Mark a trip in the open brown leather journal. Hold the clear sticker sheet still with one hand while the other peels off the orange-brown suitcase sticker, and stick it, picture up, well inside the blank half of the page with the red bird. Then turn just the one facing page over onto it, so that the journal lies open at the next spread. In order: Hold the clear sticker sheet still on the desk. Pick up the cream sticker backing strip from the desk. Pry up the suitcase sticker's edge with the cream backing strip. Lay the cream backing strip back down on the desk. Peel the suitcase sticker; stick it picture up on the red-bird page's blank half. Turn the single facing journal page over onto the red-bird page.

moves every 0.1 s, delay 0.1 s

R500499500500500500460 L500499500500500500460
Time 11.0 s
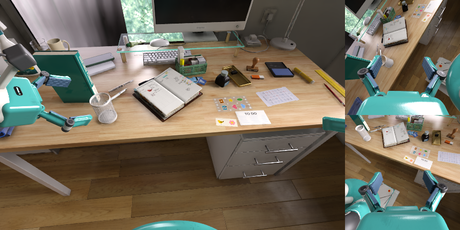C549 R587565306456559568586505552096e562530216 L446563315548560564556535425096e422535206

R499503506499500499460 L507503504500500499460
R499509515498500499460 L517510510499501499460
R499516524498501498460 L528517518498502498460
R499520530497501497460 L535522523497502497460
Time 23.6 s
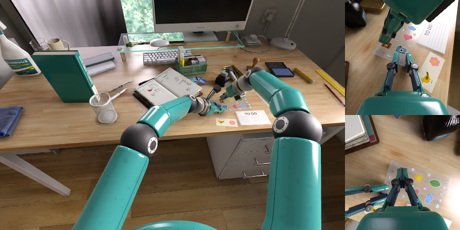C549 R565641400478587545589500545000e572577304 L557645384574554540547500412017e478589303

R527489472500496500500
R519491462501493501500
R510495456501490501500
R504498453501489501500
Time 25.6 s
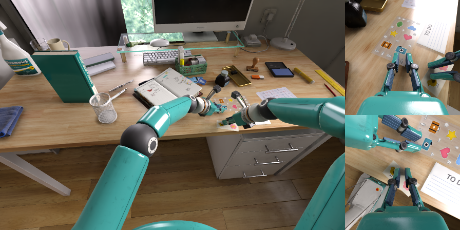C549 R562644363471584546584500554012e581552280 L557645384574554540547500412017e478589303

R500501493499503500500
hold
R501501498499501500500
hold
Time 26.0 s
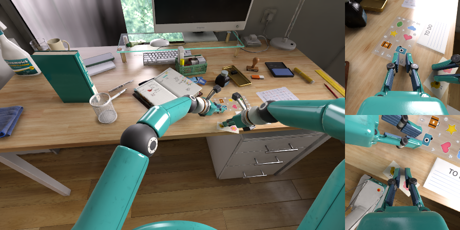C549 R562644361473584546586500550012e581550278 L557645384574554540547500412017e478589303

R500501499
hold
hold
R500501497499502499500
R500501496499505499500
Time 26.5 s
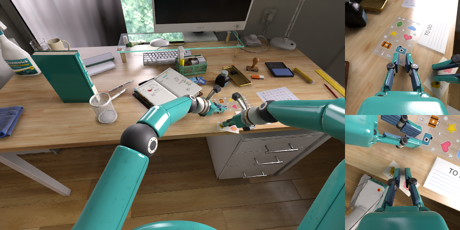C549 R562644361474585546587500549012e581550278 L557645384574554540547500412017e478589303

R500501495498506499500
R500501495498507500500
R500501495498507500500
R501500495498506499500
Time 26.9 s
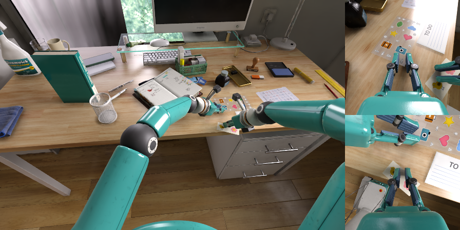C549 R562644360479586547591500541012e580549277 L557645384574554540547500412017e478589303

R501493497
R501486498500499500500
R502486497503494499500
R503491495504489497500
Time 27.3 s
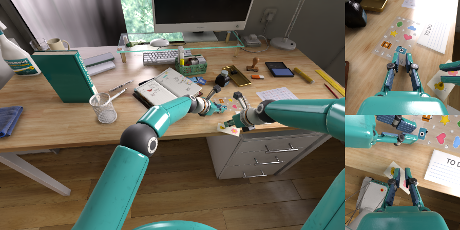C549 R562641359480586547592499540012e579547275 L557645384574554540547500412017e478589303

R504495494505486497500
R504497494506484497500
R504497493507483496500
R504498492507482496500
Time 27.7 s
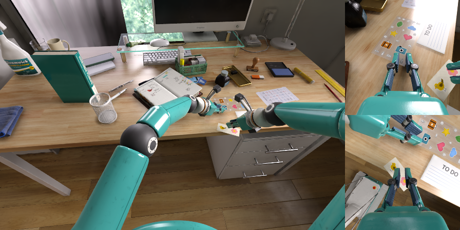C549 R564640356474583549581491558012e581546271 L557645384574554540547500412017e478589303

R504498493506482496500
R505498493506482496500
R504498493507482496500
R504498493507483497500
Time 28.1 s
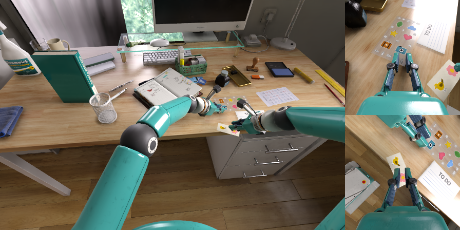C549 R566639353466580549563481575012e584546269 L557645384574554540547500412017e478589303

R504498493506483496500
R505498492506483496500
R505498492507483496500
R505498492509483497500
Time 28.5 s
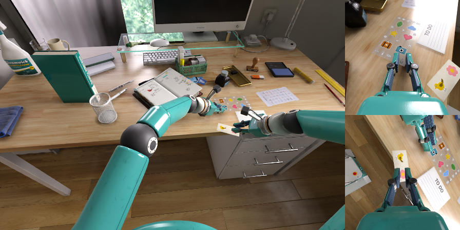C549 R567639350458578547541470586012e586547268 L557645384574554540547500412017e478589303

R505500492511485497500
R505502492513487497513
R505503492515490498500
R505503492516491499500
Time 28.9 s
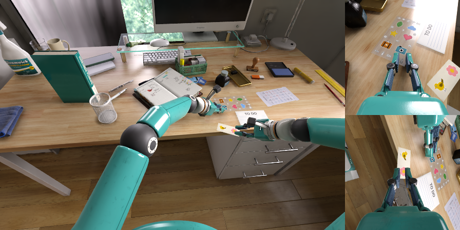C549 R570639347451571551521453586016e589547266 L557645384574554540547500412017e478589303

R506503492517492499500
R506504493517493499500
R506504493518494499500
R505503493518493499500
